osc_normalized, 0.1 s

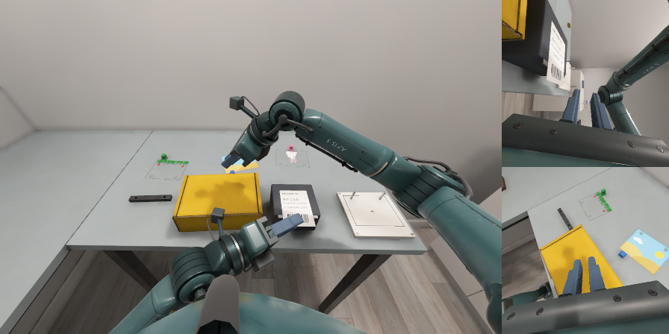R 507 2 167, 27 59 -76, 91 -41 0, 12. L 323 -123 139, 39 -92 -9, -22 -19 96, 20. Base. Head -7 41. Camera 113 -10 488, 75 -9 -66, -12 -99 0

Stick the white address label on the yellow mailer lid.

[0.000, 0.000, 0.000, 0.000, 0.000, 0.000, 0.78, -0.013, -0.017, -0.013, -0.027, 0.038, 0.033, 0.64, 0.000, 0.000, 0.000, 0.000, 0.000]
